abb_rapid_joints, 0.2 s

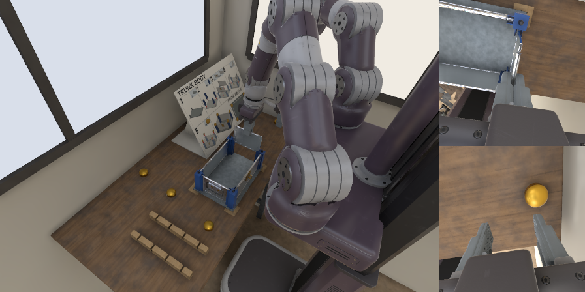R joints 46 34 47 95 0 4 -46, 274 -407 53, 0 0 -100, 1 -100 0, 58. L joints -51 53 -10 110 -1 27 52, 323 -131 160, 0 1 -100, 1 -100 -1, 5. Torso joints 838. Base. Camera 66 523 756, 35 -62 -70, -84 -54 5
T_ROB_R: MoveAbsJ [45.5,33.8,46.9,95.2,0.2,4.2,-46.2], vmax, fine, tool0;
T_ROB_R: g_MoveTo 58.0;
T_ROB_L: MoveAbsJ [-50.9,52.9,-10.1,110.4,-1.1,27.1,52.5], vmax, fine, tool0;
T_ROB_L: g_MoveTo 5.2;
Set_torso [838.3];
Set_base [0.0,0.0,0.0];

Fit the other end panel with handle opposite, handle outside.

T_ROB_L: MoveAbsJ [-50.9,52.9,-10.1,110.6,-1.1,27.0,52.5], vmax, fine, tool0;
T_ROB_L: g_MoveTo 0.0;
Set_base [-0.1,-0.1,0.0];
